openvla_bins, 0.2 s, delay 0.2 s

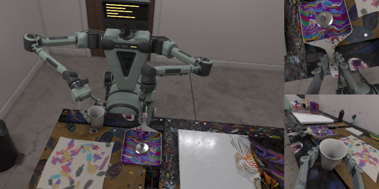R -212 96 1120, 58 77 -28, -77 39 -51, 71. L 12 124 1159, -7 93 35, -100 -8 2, 23. Camera 873, 5 -76 -65

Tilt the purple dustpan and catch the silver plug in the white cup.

128 127 128 128 129 128 152 129 122 122 130 130 129 29
